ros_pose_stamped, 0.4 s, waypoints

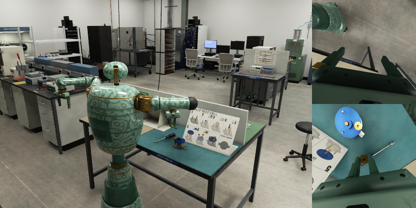R 407 -253 1049, 0 0 -100, -69 72 0, 23. L 30 598 1187, 0 0 -100, 0 100 0, 110. Base. Camera -1217 -1077 1839, 81 49 -31, 52 -86 -1
right_pose: {position: {x: 0.4068, y: -0.2530, z: 1.0493}, orientation: {x: -0.374, y: 0.928, z: 0.002, w: 0.001}}
right_gripper: {position: 0.0228}
left_pose: {position: {x: 0.0302, y: 0.5979, z: 1.1871}, orientation: {x: 0.000, y: -1.000, z: 0.000, w: 0.000}}
left_gripper: {position: 0.1100}
base: {forward: 0.0000, left: 0.0000, turn_left: 0.000}

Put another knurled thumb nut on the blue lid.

right_pose: {position: {x: 0.3889, y: -0.3438, z: 1.0414}, orientation: {x: -0.152, y: 0.988, z: -0.002, w: -0.001}}
right_gripper: {position: 0.0129}
left_pose: {position: {x: 0.0302, y: 0.5982, z: 1.1869}, orientation: {x: 0.000, y: -1.000, z: 0.000, w: 0.000}}
base: {forward: 0.0000, left: 0.0001, turn_left: 0.000}
